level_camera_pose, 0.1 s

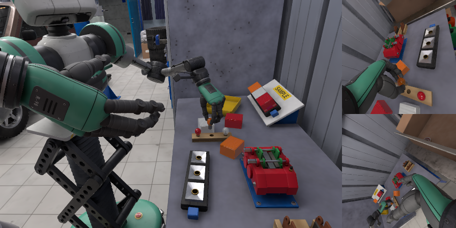R -72 105 316, 47 14 87, 66 60 -45, 96, tips 15 -12 123, 21 106 124, 4 106 125, -13 107 122, -28 104 102. L 122 406 734, 0 100 1, -56 -1 83, 18, tips 16 -30 124, 24 -63 125, 6 -62 125, -10 -40 59, -21 -40 53. Base. Camera 513, -3 45 89, 100 8 0
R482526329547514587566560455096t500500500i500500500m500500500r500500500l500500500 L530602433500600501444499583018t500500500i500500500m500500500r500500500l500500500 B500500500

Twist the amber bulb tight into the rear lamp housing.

L526601424500600501426499567003t501478492i498511496m500511495r500499499l500499498
